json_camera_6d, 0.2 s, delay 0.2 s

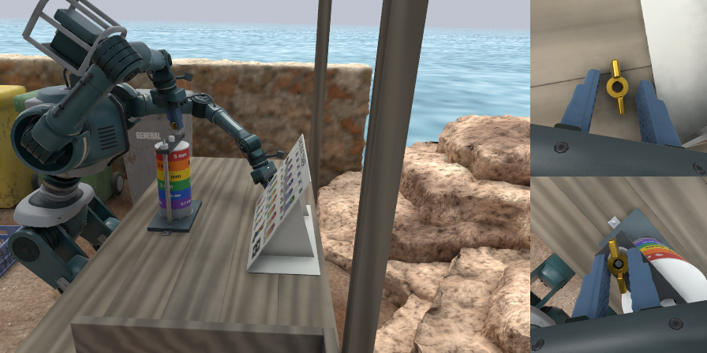R -286 -169 1283, 13 82 56, 84 21 -50, 18. L 38 71 1451, 43 89 13, -41 32 -85, 35. Base. Camera 613, 2 -93 -37
{"right": {"position": [-0.286, -0.169, 1.283], "rotation": [0.525, -0.534, 0.663, 0.842, 0.207, -0.499], "gripper": 0.018}, "left": {"position": [0.038, 0.071, 1.451], "rotation": [0.803, -0.314, -0.506, -0.412, 0.321, -0.853], "gripper": 0.035}, "base": [0.000, 0.000, 0.000]}

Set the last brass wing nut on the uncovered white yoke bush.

{"right": {"position": [-0.286, -0.165, 1.285], "rotation": [0.525, -0.530, 0.666, 0.842, 0.208, -0.498], "gripper": 0.000}, "left": {"position": [0.038, 0.071, 1.451], "rotation": [0.804, -0.314, -0.506, -0.411, 0.321, -0.853], "gripper": 0.000}, "base": [0.000, 0.000, 0.000]}
